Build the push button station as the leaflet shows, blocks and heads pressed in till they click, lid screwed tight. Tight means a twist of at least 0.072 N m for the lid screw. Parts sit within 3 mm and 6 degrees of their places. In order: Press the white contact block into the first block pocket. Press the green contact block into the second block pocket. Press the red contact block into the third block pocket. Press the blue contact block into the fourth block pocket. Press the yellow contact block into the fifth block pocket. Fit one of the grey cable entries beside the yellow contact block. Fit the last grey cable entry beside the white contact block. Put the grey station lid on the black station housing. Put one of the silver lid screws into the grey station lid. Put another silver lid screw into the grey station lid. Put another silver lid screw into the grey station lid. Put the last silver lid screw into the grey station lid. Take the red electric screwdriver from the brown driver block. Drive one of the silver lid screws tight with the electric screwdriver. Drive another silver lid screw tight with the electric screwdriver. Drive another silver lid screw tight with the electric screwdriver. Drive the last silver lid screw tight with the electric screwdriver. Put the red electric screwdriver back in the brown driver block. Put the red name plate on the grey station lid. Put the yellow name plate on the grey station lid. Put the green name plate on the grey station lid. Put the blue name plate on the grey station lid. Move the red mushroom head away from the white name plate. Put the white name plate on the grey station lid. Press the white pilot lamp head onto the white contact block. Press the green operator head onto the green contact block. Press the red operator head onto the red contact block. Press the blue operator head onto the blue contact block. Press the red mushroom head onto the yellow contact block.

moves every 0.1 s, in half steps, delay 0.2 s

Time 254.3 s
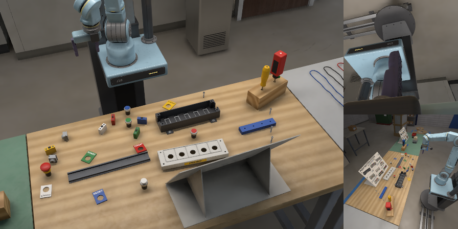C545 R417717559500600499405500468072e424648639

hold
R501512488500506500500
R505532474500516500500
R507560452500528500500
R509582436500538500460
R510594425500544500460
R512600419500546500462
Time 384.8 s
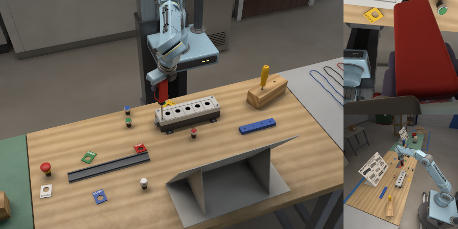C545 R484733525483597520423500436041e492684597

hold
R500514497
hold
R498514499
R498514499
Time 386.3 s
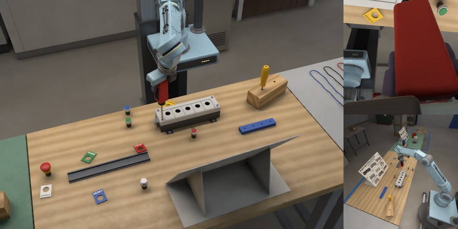C545 R484733525483597520423500436041e492684597

hold
hold
hold
hold
hold
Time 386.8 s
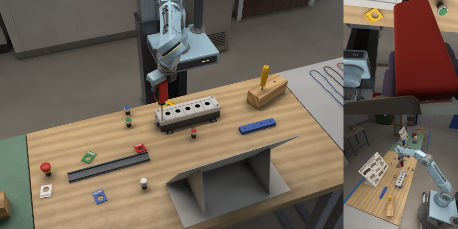C545 R484734525483597520423500436041e492684597

hold
hold
hold
hold
hold
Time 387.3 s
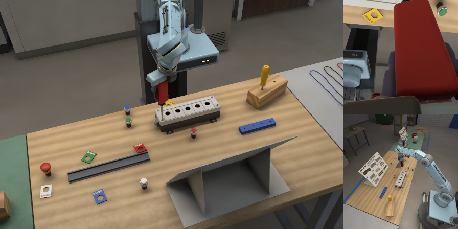C545 R484734525483597520424500435041e492684597

hold
hold
hold
R500504500500502500500
R498498499500500500500
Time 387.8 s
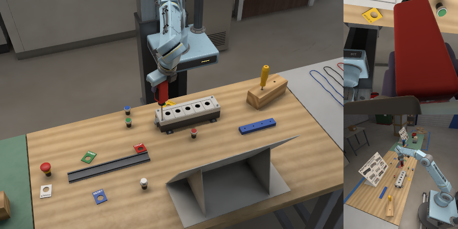C545 R484734525483597519425500434041e492684597

R498490499
R500480500
R506462502
R515444507
R533458513
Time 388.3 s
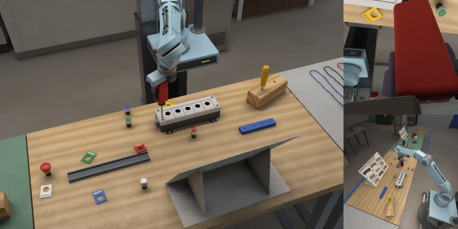C545 R483733525483596520425501434041e492684597

R551478516
R573486526
R592492531500502500500
R606498536
R614500539
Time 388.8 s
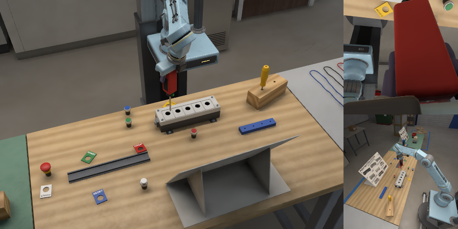C545 R497724530483597520424500434041e500678602

R615498540
R610498537500502500500
R603498534
R588500530
R570508524
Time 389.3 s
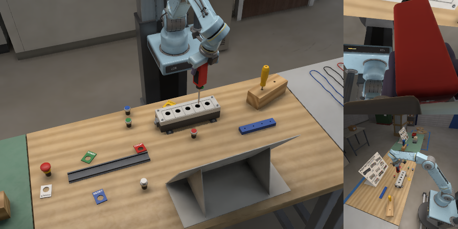C545 R527724540483597520424500436041e512674608

R554516519
R528522509
R512522504
R502516501
R500506500
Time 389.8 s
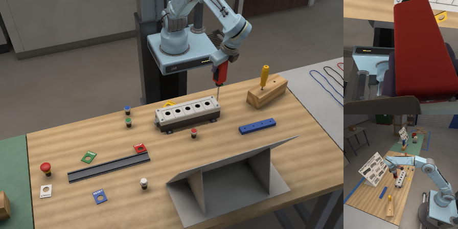C545 R542728545484597520423501436041e518675609

R500500500
hold
hold
R499504502
R500512503499502502500
R502512501
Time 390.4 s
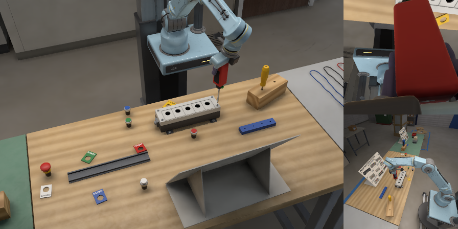C545 R542730545484597520423501436041e518675609

R500510500
R500512500
R500512500
R498514499
hold
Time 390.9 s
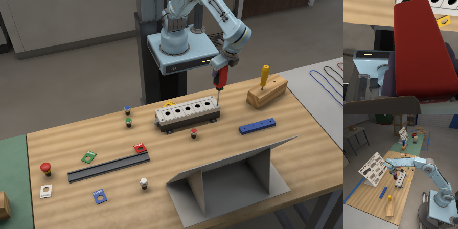C545 R543733545484597520423500436041e518674609

R498514499
hold
hold
hold
R498514499
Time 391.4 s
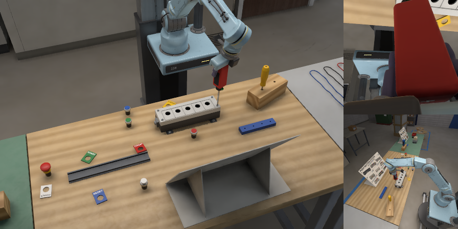C545 R543733545483597519423500436041e518674609

hold
R500514497
hold
R498514499
R498514499
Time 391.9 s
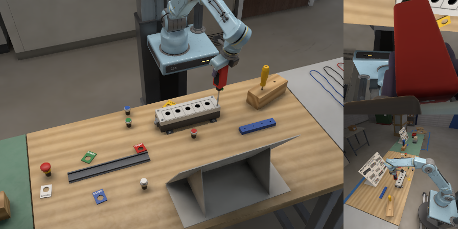C545 R543733545483597520423500436041e518675609

hold
hold
R498514499
hold
hold
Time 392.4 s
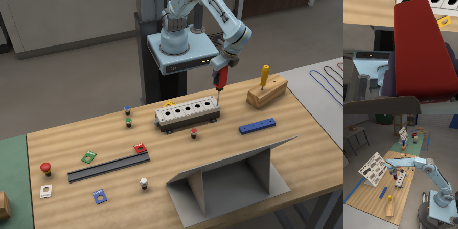C545 R543733545483597520423500436041e518675609

R500514497
hold
R498514499
R498514499
hold
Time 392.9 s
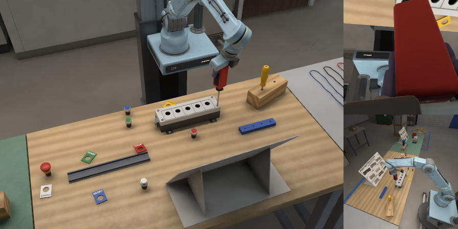C545 R543733545483597520423500436041e518675609

hold
R498514499
hold
hold
hold
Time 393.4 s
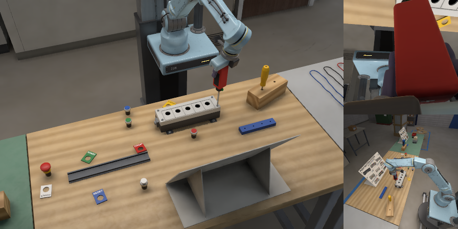C545 R543733545483597520423500436041e518675609

hold
hold
hold
hold
hold
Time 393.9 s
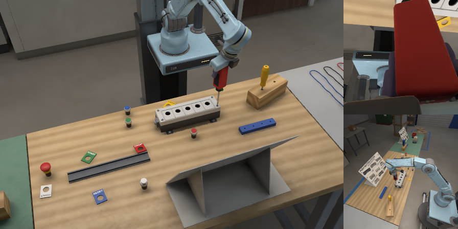C545 R543734545483597520423500436041e518675609

hold
hold
hold
R498504499500502500500
R498498499500500500500
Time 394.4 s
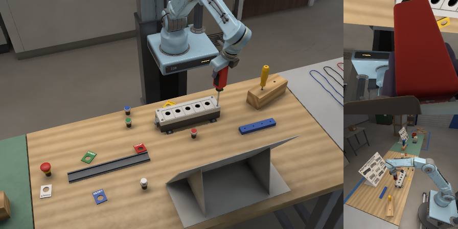C545 R543734545483597520424500435041e518675609

R498490499
R500480500
R504460505
R513440513
R530444530
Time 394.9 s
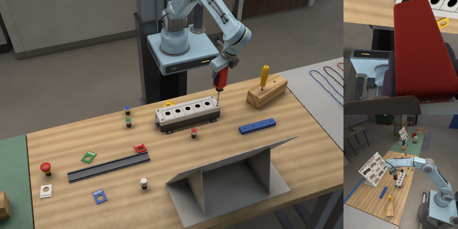C545 R542734545483596520425501434041e517674610

R548478542502502501500
R565490560e514482531
R580494577
R588498585500502500500
R595498590
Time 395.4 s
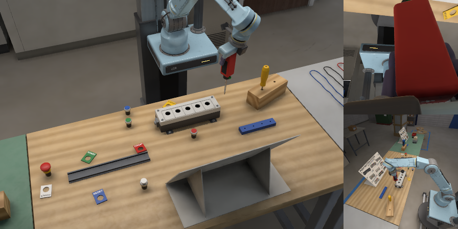C545 R555723557483597520423500436041e522669617

R594498587499502502500
R598500583500502500500
R606500566500502500500
R611498545500502500500
R615500520500502500500
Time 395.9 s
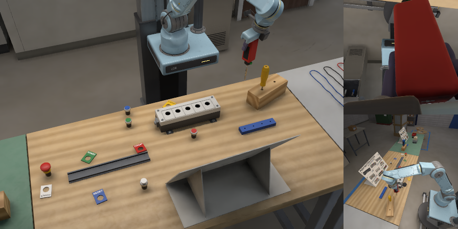C545 R581723580483596520422500437041e532668626

R604502502
R582512492
R563522493498502499500
R536526495
R515526497
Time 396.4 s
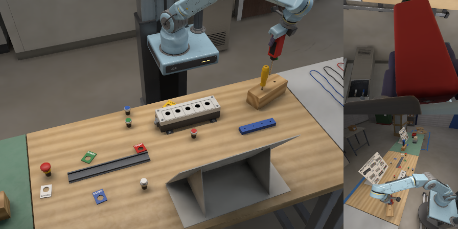C545 R608725583483596521422500438041e552684621

R504518498
R501508498500500500500
hold
hold
hold
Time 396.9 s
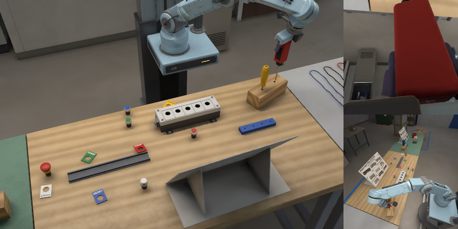C545 R611730582484597520421500439041e554686620

hold
R497498500
hold
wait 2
R500508500500500500500
R500516503
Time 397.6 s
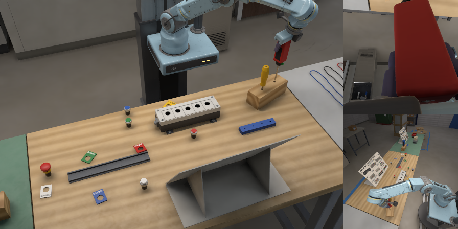C545 R611730582484597520421500439041e554686621

R500518500
R500518500
R500530500
R499544502
R499552502
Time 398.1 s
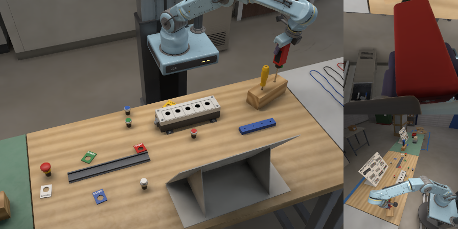C545 R611735583484597521421500439041e553686620

R500548500
R500538500500500500500
R500524500
R500510500
hold
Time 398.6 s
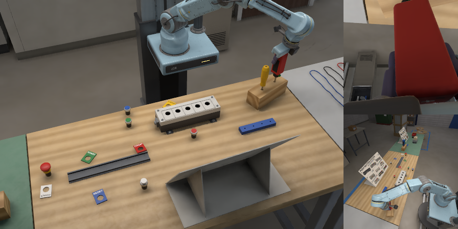C545 R611748583484596521421500439041e553687618

hold
R500502500500500500514
R500502500500500500512
hold
hold
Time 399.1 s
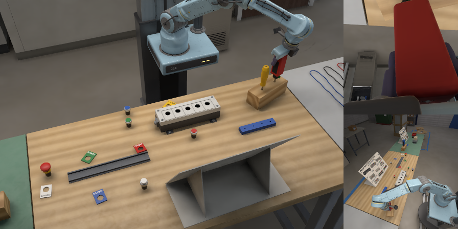C545 R611749583484596521421500439050e553688618

R502500501
R505498504
R505482504
R502460501
R500438500
